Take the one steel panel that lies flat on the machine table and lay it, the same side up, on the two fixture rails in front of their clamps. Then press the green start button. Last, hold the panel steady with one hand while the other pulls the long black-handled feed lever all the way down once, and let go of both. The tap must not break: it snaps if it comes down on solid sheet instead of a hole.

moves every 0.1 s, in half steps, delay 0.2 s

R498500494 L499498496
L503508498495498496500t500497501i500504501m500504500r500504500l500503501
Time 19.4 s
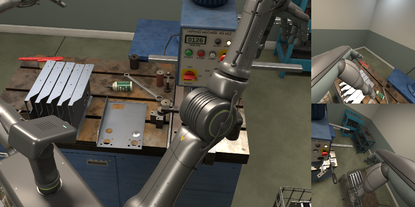C543 R579637453500600500577500563114t518487647i525624648m505625649r485625645l467623622e529651396 L395663573537568563584504447114t518513647i525376648m505376649r485375645l467377622e327663491

R498500494 L512524503487496492500t500493501i500507501m500507500r500507500l500505503
L522542506478494487500t500490501i500510500m500510500r500510500l500507504
L532558509468490481500t500489500i500510500m500511500r500511500l500506503
L536566508464486479500t500490500i500510500m500511500r500511500l501506503
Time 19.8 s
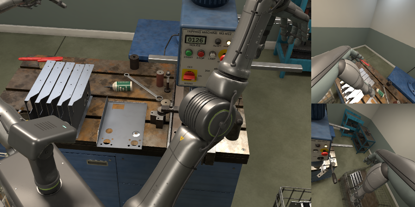C543 R579637453500600500577500563114t518487647i525624648m505625649r485625645l467623622e529651396 L396666573538570561585499448108t518507648i525382650m505381649r485380645l467381624e328662491

L539568506462484479500t500490500i500510500m500511500r500511500l500505502
L538568501462482479500t500490500i500510500m500511500r500510500l500506502
L539568499460482477500t500489500i500510500m500511500r500510500l500508502
L542568496460480477500t500490500i500510500m500511500r500511500l500510501
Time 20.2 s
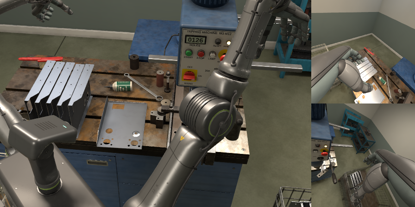C543 R579637453500600500577500563114t518487647i525624648m505625649r485625645l467623622e529651396 L403678575543577548588478457081t518494648i525396649m505395649r485394645l467389628e335657492

L544568495462480479500t500490500i500510500m500510500r500511500l500510500
L545570494462480479500t500492500i500505500m500505500r500505500l500510500
L548572491463480477500t500498500i500504500m500503500r500503500l500504500
L549574489463480477500t500498500l500503500
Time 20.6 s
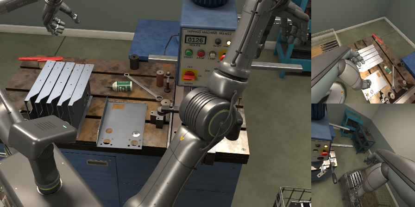C543 R579637453500600500577500563114t518487647i525624648m505625649r485625645l467623622e529651396 L411691574548580535588458476056t518482648i525408649m505408649r485408645l467402630e344652494

L550576487463480477500t500498500i500503500m500502500
L549576486462480479500t500491498i500506499m500503499r500501500
L549578486462480479500t500499500i500501500m500501500l500501500
L548580484463480477500i500498500m500499500
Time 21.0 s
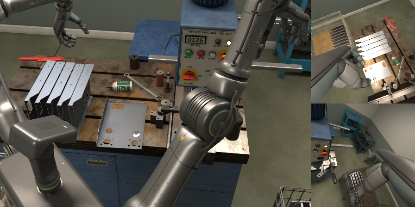C543 R579637453500600500577500563114t518487647i525624648m505625649r485625645l467623622e529651396 L420704573555580524583444498050t518478648i525411649m505410649r485409645l467407630e352651498

L547582483463480477500
L544584479465480476500
L542584479464480475500
L539584479464480475500
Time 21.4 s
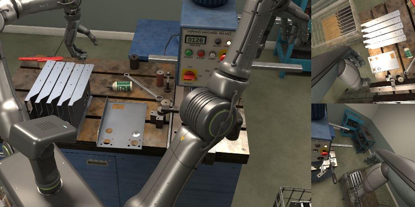C543 R579637453500600500577500563114t518487647i525624648m505625649r485625645l467623622e529651396 L429719570563576513573436522049t518478648i525411649m505410649r485410645l467407630e359653504

L534582479465480473500
L532582479466478475500
L528580477468476474500
L522578476468476474500
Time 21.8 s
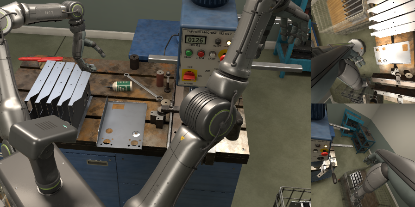C543 R579637453500600500577500563114t518487647i525624648m505625649r485625645l467623622e529651396 L437733567573568507559433545050t518478648i525410649m505410649r485410645l467407630e361658511

L519576476468474474500
L515574476469472475500
L510572477471472474500
L508570477472470476500
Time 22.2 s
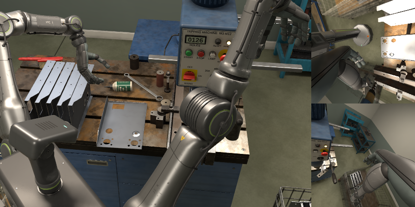C543 R579637453500600500577500563114t518487647i525624648m505625649r485625645l467623622e529651396 L442747564581558507540436566050t518478648i525410649m505410649r485410645l467407630e358665518

L502570476472470476500
L499566476473468478500
L495564476473468478500
L492562476474466479500
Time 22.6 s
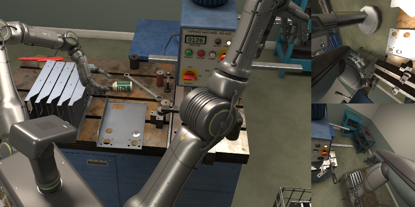C543 R579637453500600500577500563114t518487647i525624648m505625649r485625645l467623622e529651396 L444759562587547513517445582050t518478648i525410649m505410649r485410645l467407630e352675523

L489562476476464481500
L488562474477464482500
L485560474477462482500
L482558473477462482500
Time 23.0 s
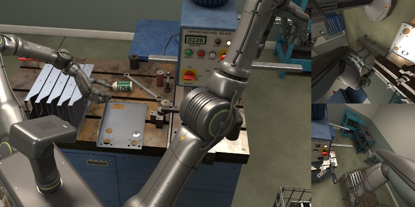C543 R579637453500600500577500563114t518487647i525624648m505625649r485625645l467623622e529651396 L444771559588539525493458590050t518478648i525410649m505410649r485410645l467407630e342687526

L481556472476462485500
L479556471476462485500e441580491
Re500502503 L477554470478462487500e439584485
L476554471477460490500
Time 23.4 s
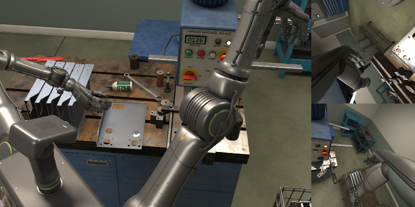C543 R579637453500600500577500563114t518487647i525624648m505625649r485625645l467623622e529651396 L442782557584535541468473591050t518478648i525410649m505410649r485410645l467407630e331701526

L477554472477460490500
L478556474477460490500
L479556478477460490500
L480558483477458492500
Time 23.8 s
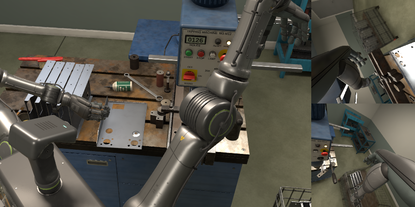C543 R579637453500600500577500563114t518487647i525624648m505625649r485625645l467623622e529651396 L438792553575536555445488583050t518478648i525410649m505410649r485410645l467407630e319718523

L483558490477458492500
L484560499478458494500
L484564509480458493500
L484570519481458494500
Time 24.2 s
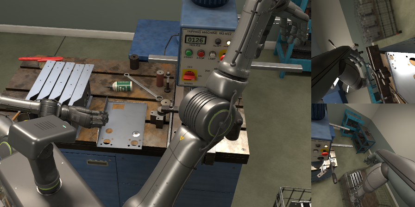C543 R579637453500600500577500563114t518487647i525624648m505625649r485625645l467623622e529651396 L434804552561541568425502566050t518478648i525410649m505410649r485410645l467407630e309743515

L484576529479458496500
L484582539479458496500
L483590548479456498500
L483590548482460499500
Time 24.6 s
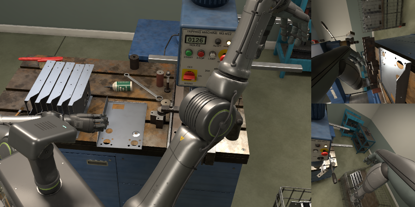C543 R579637453500600500577500563114t518487647i525624648m505625649r485625645l467623622e529651396 L431817557544548576411512544050t518478648i525410649m505410649r485410645l467407630e306770504

L485582544484466499500
L487558530490476500500
L494530515
L497508502
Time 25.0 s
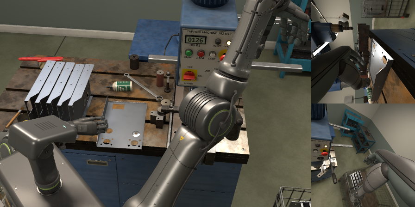C543 R579637453500600500577500563114t518487647i525624648m505625649r485625645l467623622e529651396 L428833566527556578404517521050t518478648i525410649m505410649r485410645l467407630e312791495

hold
hold
hold
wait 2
L499494496
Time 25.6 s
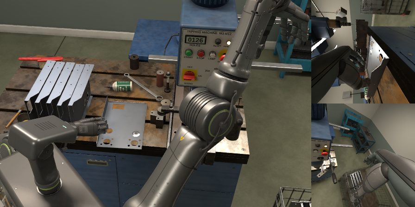C543 R579637453500600500577500563114t518487647i525624648m505625649r485625645l467623622e529651396 L427836567524557578403516518050t518478648i525410649m505410649r485410645l467407630e314795493

L498492494
hold
hold
hold
L499514508t500498500i500502500m500501500r500502500l500502500
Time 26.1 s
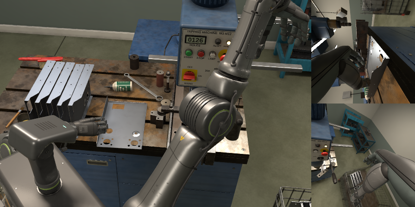C543 R579637453500600500577500563114t518487647i525624648m505625649r485625645l467623622e529651396 L427835567524557578403516518050t518478648i525410649m505410649r485410645l467407630e314795493

L500532517498500501500t500494500i500505500m500505500r500505500l500505500
L500540523i500505500r500505500l500505500
L500536523t500495500i500505500m500505500r500505500l500505500
L500532520t500495500i500505500m500505500r500505500l500505500
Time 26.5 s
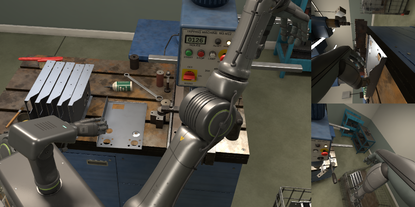C543 R579637453500600500577500563114t518487647i525624648m505625649r485625645l467623622e529651396 L427839569524558578403516518043t518474648i525414649m505413649r485413645l467411630e315797493

L502528519t500495500i500505500m500505500r500505500l500505500
L502528519t500495500i500505500m500505500r500505500l500505500
L500526517t500495500i500505500m500505500r500505500l500505500
L501518512t500495500i500505500m500505500r500505500l500505500
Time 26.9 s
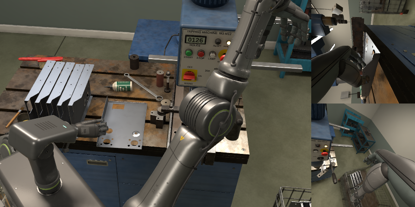C543 R579637453500600500577500563114t518487647i525624648m505625649r485625645l467623622e529651396 L427846573524558578403516518030t518468648i525420649m505420649r485420645l467418630e319802492

Lt500495500i500505500m500505500r500505500l500505500
Lt499495500i500505500m500505500r500505500l500505500
Lt499495500i500505500m500505500r500505500l500505500
Lt500495500i500506500m500505500r500505500l500505500
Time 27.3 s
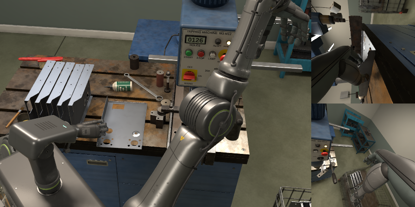C543 R579637453500600500577500563114t518487647i525624648m505625649r485625645l467623622e529651396 L427848575524558578403516518019t518463648i525426649m505425649r485425645l467423630e321804492

Lt500494500i500506500m500505500r500505500l500505500
Lt500494500i500506500m500505500r500505500l500505500
Lt500494500i500506500m500505500r500505500l500505500
Lt500499500i500506500m500505500r500505500l500505500
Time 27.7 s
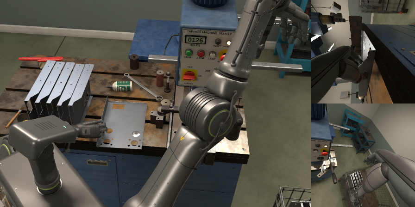C543 R579637453500600500577500563114t518487647i525624648m505625649r485625645l467623622e529651396 L427848575524558578403516518006t518456649i525433650m505432649r485432645l467430630e321804492

Lt500500499m500505500r500505500l501504500
Lt501493497i500503498m500500499r500506500l501505500
L502498496499500498500t502479493i499508496m500502498r500502499
L505498484498494494500t503467486i499513493m500505496r501504498l500503500
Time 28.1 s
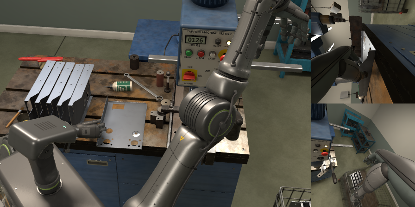C543 R579637453500600500577500563114t518487647i525624648m505625649r485625645l467623622e529651396 L427848575524558578403516518000t518455648i525439650m505437649r485438645l467436630e321804492

L513498470496488488500t504463483i499516492m500507496r501506497
L522496456494482482500t505466484r501506497
L525496446492478479500i497516493r501507497
L529496439491474474500i495514493
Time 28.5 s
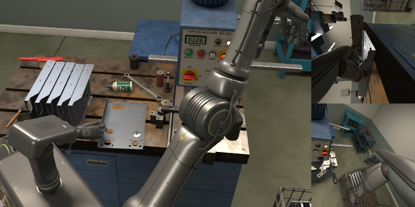C543 R579637453500600500577500563114t518487647i525624648m505625649r485625645l467623622e529651396 L428848573523558578403520514000t517452648i527440648m504437648r485437645l467439630e322806490

L533496433489470471500m501508496
L534496432487468470500
L535496429487468470500
L535496429489468468500i501513495r502511495
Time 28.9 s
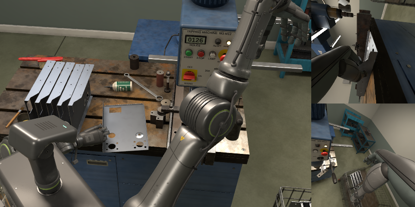C543 R579637453500600500577500563114t518487647i525624648m505625649r485625645l467623622e529651396 L433848563519559578406534497000t516453648i523440648m504436648r484434646l467439630e326816479

L535496429488468467500
L535498429488468467500
L535498429486468468500t509467485m501512494
L535500429486468468500
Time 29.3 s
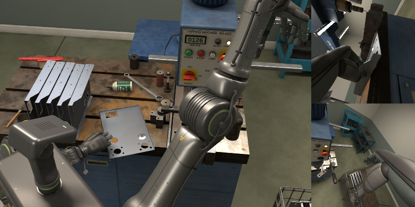C543 R579637453500600500577500563114t518487647i525624648m505625649r485625645l467623622e529651396 L440848551515561578417550476000t514452648i526441648m505434650r483432646l467439630e339831456

L533500428486468468500
L533500428486468468500t512467485m500513492r503514494
L535502427486468468500
L531502432486470468500t515468486i498511495m501514492r504517493
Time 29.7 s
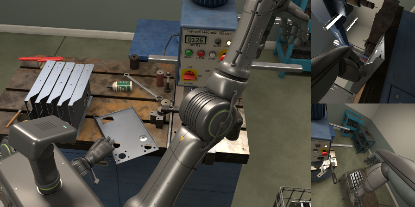C543 R579637453500600500577500563114t518487647i525624648m505625649r485625645l467623622e529651396 L445847541511563577431560461000t512451647i526441648m505433650r483429647l467439630e351837440

L527502440489474471500
L519500456490482477500t517468485m502515491r503514494
Lr503518492
hold
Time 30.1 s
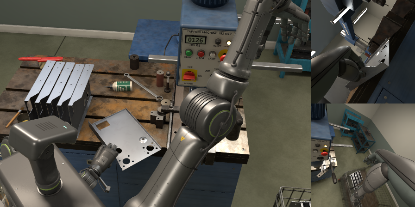C543 R579638453500600500577500563114t518487647i525624648m505625649r485625645l467623622e529651396 L450848531508566575448567447000t512451647i526442648m505432651r484428647l467439630e370839418

L500502493t518468485m499516491r503517492
hold
hold
L498500497498500494500t510483494i499505498m501508496r501508497
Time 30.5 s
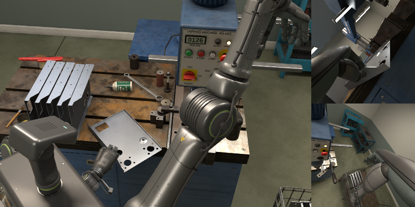C543 R579637452500600500577500563114t518487647i525624648m505625649r485625645l467623622e529651396 L451848529509567574451568445000t512452647i526442648m505432650r484427646l467439630e374838413

L498498497497502492500t500499500i500499500m502500500r500500501
L496492498498504491500t500499500r500499501l500499500
L496488498500504493500t501500500i500499500m501499500r500498501
L497484500500506493500r500499500l500498500
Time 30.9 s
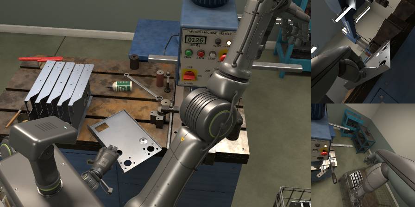C543 R579637452500600500577500563114t518487647i525624648m505625649r485625645l467623622e529651396 L451848529510567573452568444000t511453648i526441648m505431651r484427647l467439630e374838413

L497480500499506496500t501501500i500500499m500500499r500499500l500498500
L497480500499508496500t502505500i500496500m500497499r500495499l500494500
L497480500498508497500t505509500i500488500m500492499r500494498l500492500
L491486504496514495500t507513499i499484500m499490498r501493498l500490500
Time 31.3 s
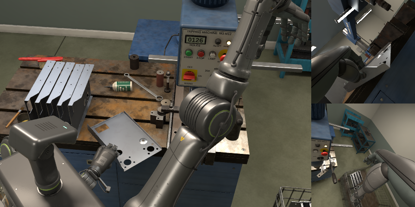C543 R579638453500600500577500563114t518487647i525624648m505625649r485625645l467623622e529651396 L451845529515567572452569446003t511455648i527439648m506429651r484425647l467437630e371838415

L486492511497522492500t505512500i499486501m499491499r501493499l500487500
L478500521494532489500t502510500i499488501m500492499r500492500l501489500
L475502526495538486500t500509501i499490501m500491500r500491500l500485500
L471506531491542484500t500509500i499490500m500491500r500491500l500487500
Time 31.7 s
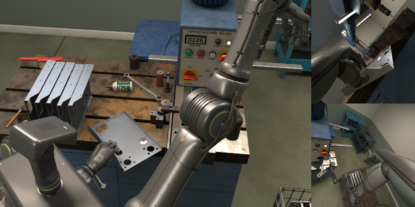C543 R579638452500600500577500563114t518487647i525624648m505625649r485625645l467623622e529651396 L450843530524568569449570449030t518468647i526422649m505419649r485416645l467423630e363838421

L471506532490544483500m500495500r500495500l499490500
L472504533492542479500m500499500r500499500l500495500
L472504533493538478500t500501500r500502500
L471510534495532476500
